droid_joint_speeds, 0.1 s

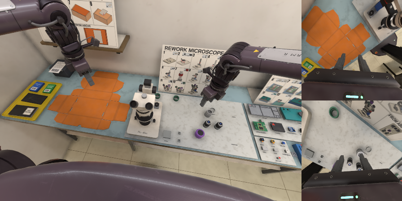R joints 106 34 -125 88 -64 14 -75, 533 -214 135, 0 1 -100, 62 -79 -1, 49. L joints 132 58 -131 101 -82 20 -99, 474 350 264, 0 -1 -100, -71 -70 1, 40. Torso joints 732. Base. Camera 127 13 671, 56 9 -82, 16 -99 0

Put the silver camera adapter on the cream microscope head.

[-0.16, 0.21, -0.23, -0.09, 0.35, -0.14, -0.52, 0.55, -0.01, 0.01, 0.00, 0.00, 0.01, -0.01, 0.00, 0.64, 0.004, 0.000, 0.000, 0.00]
